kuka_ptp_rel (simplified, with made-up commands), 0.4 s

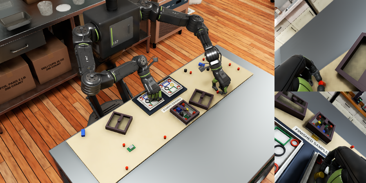R joints 82 29 -96 122 -138 89 -85, 432 -51 31, 0 -1 -100, 100 1 0, 5, tips 17 32 107, 18 59 108, 6 44 65, -11 42 58, -22 41 52. L joints 74 44 -78 79 54 -58 42, 635 262 20, 0 0 -100, -100 -1 0, 1, tips 18 -34 106, 19 -57 108, 6 -44 65, -10 -41 58, -22 -40 53. Torso joints 439. Base. Camera 1146 -780 1122, -53 45 -72, 65 76 0

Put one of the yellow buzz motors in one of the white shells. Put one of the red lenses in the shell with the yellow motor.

R: PTP_REL {A1 0.82, A2 0.36, A3 0.66, A4 0.42, A5 1.14, A6 0.36, A7 -0.41}
R: GRIP(9.8)
R: SET_thumb({thumb_x -0.2, thumb_y -0.5, thumb_z 0.0})
R: SET_index({index_x -0.8, index_y 2.8, index_z 0.3})
R: SET_middle({middle_x 0.0, middle_y -0.6, middle_z 5.6})
R: SET_ring({ring_x 0.7, ring_y -2.7, ring_z 3.8})
R: SET_little({little_x -0.4, little_y -1.0, little_z 3.6})
L: PTP_REL {A1 1.48, A2 1.21, A3 -0.04, A4 12.10, A5 -1.30, A6 -5.56, A7 0.82}
L: GRIP(0.0)
L: SET_middle({middle_x 0.0, middle_y -0.5, middle_z -1.1})
